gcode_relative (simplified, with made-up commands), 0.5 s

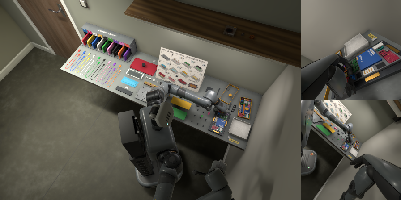R 276 -318 1180, -4 -24 -97, 65 73 -21, 96, tips 17 -13 122, 29 106 123, 6 107 125, -18 107 121. L 551 134 825, 0 -1 -100, -87 49 0, 3, tips 17 -32 108, 25 -57 109, 6 -44 66, -13 -42 58. Base. Camera 14 -427 2304, 2 48 -88, 98 -20 -8

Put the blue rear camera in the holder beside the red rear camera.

T2 G91 G1 X-0.1 Y-0.5 Z-1.2 A0.0 B0.0 C0.0 S7.0
T2 M100 (thumb) -1.1 8.5 1.8
T2 M100 (index) 0.0 -6.4 1.8
